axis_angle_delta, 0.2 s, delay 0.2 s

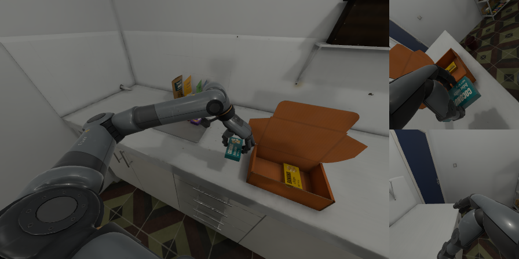R 267 -472 350, 74 -13 -66, -10 -99 9, 96, tips 17 -13 122, 29 106 123, 6 107 125, -18 107 121. L 507 35 140, 12 1 -99, -2 100 1, 50, tips 17 -13 124, 27 -80 124, 6 -79 124, -14 -42 56. Base. Head 24 40. Camera 128 35 510, 70 32 -64, 41 -91 0

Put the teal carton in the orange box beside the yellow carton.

right position: 0.0 0.0 0.0; rotation: 0.61 -0.38 0.70 0.1
left position: 2.9 -10.7 -0.4; rotation: -0.18 0.14 -0.97 1.7; gripper: 3.5; thumb: 0.1 -1.0 -0.1; index: 0.0 0.5 0.0; middle: 0.0 0.6 -0.1; ring: 0.0 0.0 0.0
base: 0.0 0.0 0.0
head: -0.1 0.0
